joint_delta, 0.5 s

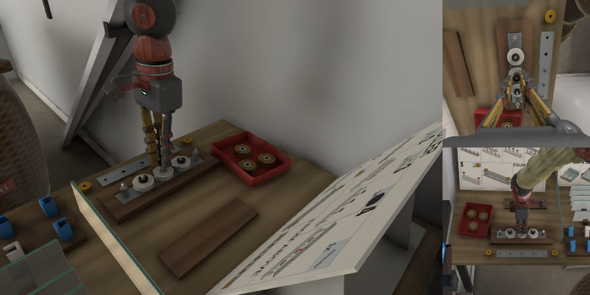R joints -22 13 40 97 0 30 -48, 494 183 72, 0 -1 -100, -94 35 0, 17. Torso joints 262. Camera 790 -201 418, -32 76 -56, 91 42 5

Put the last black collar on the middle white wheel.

R500510505496500490500494
